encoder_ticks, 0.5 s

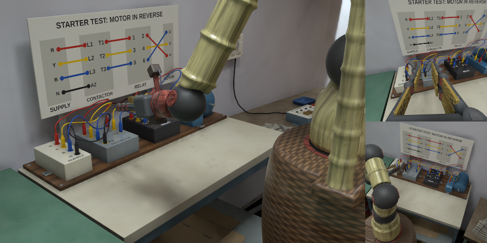R joints -45 -21 84 91 66 -61 156, 546 200 225, 94 -20 -28, -21 -98 -1, 29. Torso joints 304. Base. Camera -239 847 561, 63 -69 -35, -74 -67 -1
1538,1811,3005,3080,2800,1352,3821,29,304,0,0,2048

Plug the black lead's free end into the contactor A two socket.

1530,1799,2935,3148,2824,1375,3800,80,304,0,0,2048
